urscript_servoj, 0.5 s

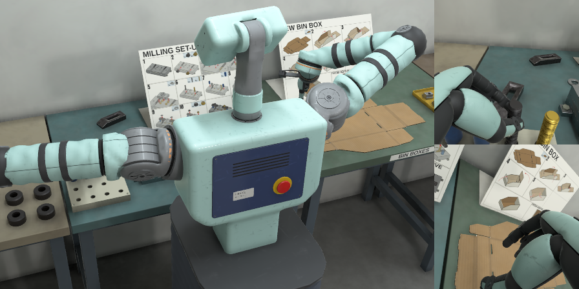R joints 118 97 -130 130 -148 74 -98, 420 -390 201, 0 0 -100, 81 -59 0, 29, tips 13 11 104, 13 68 105, 5 36 62. L joints 34 86 -68 122 -6 -32 166, 443 283 88, 32 -65 -69, -90 -44 0, 3, tips 13 -29 104, 13 -50 105, 5 -38 52. Torso joints 289. Base. Camera -892 449 1135, 74 -31 -60, -36 -93 4
servoj([2.0617, 1.6981, -2.2715, 2.2667, -2.5915, 1.2965, -1.7179]) # right
rq_move(163) # right
set_thumb([0.013, 0.011, 0.104]) # right
set_index([0.013, 0.068, 0.105]) # right
set_middle([0.005, 0.036, 0.062]) # right
servoj([0.5881, 1.5046, -1.1786, 2.1282, -0.1036, -0.5639, 2.8887]) # left
rq_move(246) # left
set_thumb([0.013, -0.029, 0.104]) # left
set_index([0.013, -0.050, 0.105]) # left
set_middle([0.005, -0.038, 0.052]) # left
set_torso([0.289])
set_base([0.000, 0.000, 0.0000])

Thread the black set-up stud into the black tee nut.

servoj([2.0574, 1.6931, -2.2720, 2.2639, -2.5925, 1.2928, -1.7130]) # right
set_middle([0.005, 0.037, 0.062]) # right
servoj([0.5171, 1.4579, -1.1182, 2.0890, -0.1180, -0.5504, 2.8518]) # left
rq_move(255) # left
set_thumb([0.015, -0.048, 0.096]) # left
set_index([0.017, -0.031, 0.097]) # left
set_torso([0.290])
set_base([0.000, 0.000, -0.0002])
